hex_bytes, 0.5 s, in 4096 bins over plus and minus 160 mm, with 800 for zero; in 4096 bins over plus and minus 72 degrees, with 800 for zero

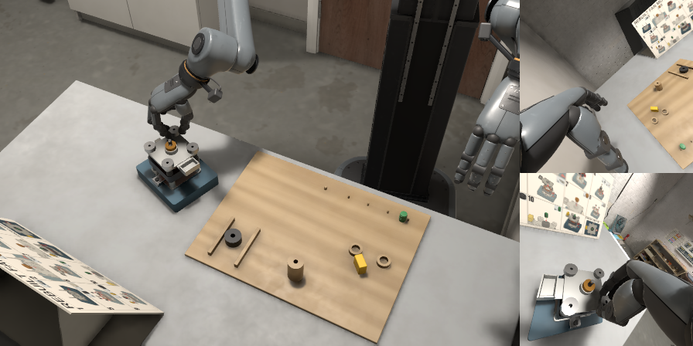R -219 917 888, 0 100 0, -99 0 -11, 15, tips 17 30 123, 25 60 124, 6 63 124, -14 43 57. L 333 722 625, 0 100 0, 55 0 83, 96, tips 17 13 122, 29 -106 123, 6 -107 125, -18 -107 121. Base. Camera 1038, -3 77 64, 100 3 0

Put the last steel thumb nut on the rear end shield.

8048117D47EA80B82FBE47FE76181C80886E80880088F81E7FF7FF80D800800800800800800000800800800800800800800800800800800800800800800
